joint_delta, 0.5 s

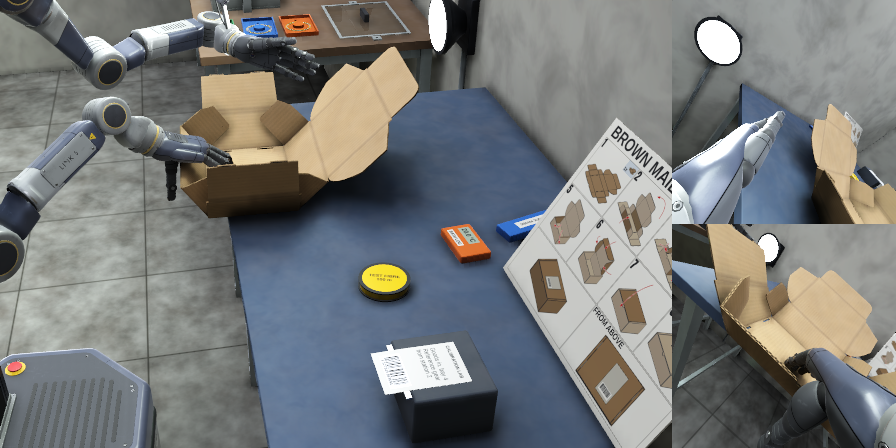R joints -19 3 -26 109 -23 -69 31, 418 30 824, 20 6 -98, 95 25 21, 96, tips 15 -12 123, 21 106 124, 4 107 125, -12 107 121, -28 103 103. L joints 48 45 -15 42 92 -85 -11, 579 353 915, 9 -98 -20, -100 -9 0, 27, tips 56 -104 75, 26 -140 101, 4 -151 106, -18 -145 97, -39 -121 88. Torso joints 552. Base. Camera 506 -1357 1638, 11 83 -55, 99 -12 0

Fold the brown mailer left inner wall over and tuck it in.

R501505501493513487497491i500500500m500485502r500500501l500501500 L499501500500500501500541t505579545i496531521m500530518r503522517l505507508 B500500500
